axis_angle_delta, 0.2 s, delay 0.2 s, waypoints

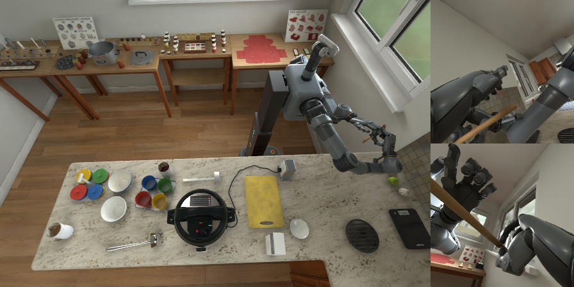R 490 -261 269, -15 92 -36, 23 39 89, 0, tips 17 32 108, 25 54 109, 6 44 67, -13 42 60. L 373 -329 317, 20 -87 -46, -38 36 -85, 0, tips 67 -95 79, 27 -81 104, 6 -85 111, -16 -79 106. Base. Camera -486 -918 1272, -1 51 -86, 100 -1 -1

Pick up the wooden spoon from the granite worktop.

right position: -0.1 0.0 0.0; gripper: 0.0; thumb: 0.1 0.2 -0.1; index: 0.0 -0.3 -0.2; middle: 0.0 0.0 -0.1; ring: 0.0 0.0 0.0
left position: 0.0 -3.0 -3.4; rotation: -0.77 -0.30 -0.56 4.4; thumb: 0.0 -0.1 -0.1; index: 0.0 0.4 -0.1; middle: 0.0 0.4 -0.1; ring: 0.0 0.4 -0.1
base: 0.0 0.0 0.0
